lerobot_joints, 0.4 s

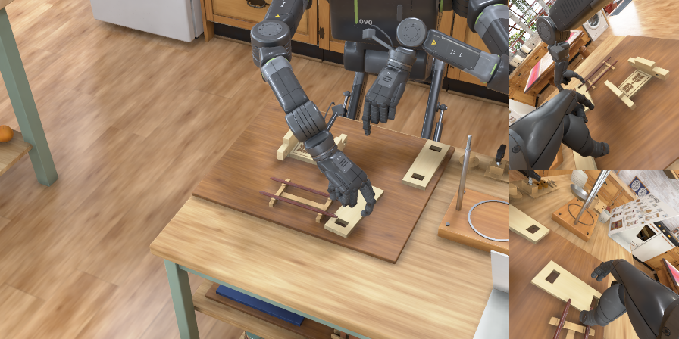R joints 99 2 -90 37 113 -60 -44, 668 50 62, 0 -1 -100, 30 95 -1, 68, tips 15 6 125, 24 88 126, 7 89 125, -10 40 66, -21 39 60. L joints 86 35 -66 130 55 -95 65, 436 63 120, 0 0 -100, -94 34 0, 49, tips 15 -3 125, 15 -90 126, 6 -44 74, -10 -40 66, -22 -39 60. Torso joints 170. Base. Camera 1875 313 1251, -70 -28 -66, -32 95 -6
{"right_j1.pos": 98.5, "right_j2.pos": 1.7, "right_j3.pos": -89.8, "right_j4.pos": 37.2, "right_j5.pos": 112.9, "right_j6.pos": -60.0, "right_j7.pos": -44.0, "right_grip.pos": 71, "right_thumb_x.pos": 14.9, "right_thumb_y.pos": 5.6, "right_thumb_z.pos": 124.6, "right_index_x.pos": 23.9, "right_index_y.pos": 88.3, "right_index_z.pos": 125.5, "right_middle_x.pos": 6.6, "right_middle_y.pos": 88.6, "right_middle_z.pos": 125.3, "right_ring_x.pos": -10.3, "right_ring_y.pos": 39.9, "right_ring_z.pos": 66.0, "right_little_x.pos": -21.2, "right_little_y.pos": 38.8, "right_little_z.pos": 59.5, "left_j1.pos": 85.8, "left_j2.pos": 35.3, "left_j3.pos": -66.2, "left_j4.pos": 130.2, "left_j5.pos": 55.2, "left_j6.pos": -95.4, "left_j7.pos": 64.8, "left_grip.pos": 51, "left_thumb_x.pos": 14.6, "left_thumb_y.pos": -2.9, "left_thumb_z.pos": 124.7, "left_index_x.pos": 14.9, "left_index_y.pos": -90.5, "left_index_z.pos": 125.7, "left_middle_x.pos": 6.1, "left_middle_y.pos": -43.8, "left_middle_z.pos": 74.1, "left_ring_x.pos": -10.0, "left_ring_y.pos": -40.5, "left_ring_z.pos": 65.8, "left_little_x.pos": -21.6, "left_little_y.pos": -38.7, "left_little_z.pos": 59.6, "t1.pos": 169.8, "forward.pos": 0.0, "left.pos": 0.0, "turn_left.pos": 0.0}

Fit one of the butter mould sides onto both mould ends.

{"right_j1.pos": 95.3, "right_j2.pos": 1.5, "right_j3.pos": -89.3, "right_j4.pos": 36.5, "right_j5.pos": 111.6, "right_j6.pos": -57.9, "right_j7.pos": -45.6, "right_grip.pos": 71, "right_thumb_x.pos": 15.0, "right_thumb_y.pos": 5.3, "right_thumb_z.pos": 124.6, "right_index_x.pos": 23.9, "right_index_y.pos": 88.7, "right_index_z.pos": 125.5, "right_middle_x.pos": 6.6, "right_middle_y.pos": 88.8, "right_middle_z.pos": 125.3, "right_ring_x.pos": -10.4, "right_ring_y.pos": 39.8, "right_ring_z.pos": 65.8, "right_little_x.pos": -21.5, "right_little_y.pos": 38.7, "right_little_z.pos": 59.6, "left_j1.pos": 85.8, "left_j2.pos": 35.3, "left_j3.pos": -66.2, "left_j4.pos": 130.2, "left_j5.pos": 55.2, "left_j6.pos": -95.4, "left_j7.pos": 64.8, "left_grip.pos": 51, "left_thumb_x.pos": 14.7, "left_thumb_y.pos": -2.8, "left_thumb_z.pos": 124.7, "left_index_x.pos": 14.9, "left_index_y.pos": -90.6, "left_index_z.pos": 125.7, "left_middle_x.pos": 6.1, "left_middle_y.pos": -43.8, "left_middle_z.pos": 74.2, "left_ring_x.pos": -10.0, "left_ring_y.pos": -40.5, "left_ring_z.pos": 65.9, "left_little_x.pos": -21.4, "left_little_y.pos": -38.7, "left_little_z.pos": 59.6, "t1.pos": 169.7, "forward.pos": 0.0, "left.pos": -0.1, "turn_left.pos": 0.0}
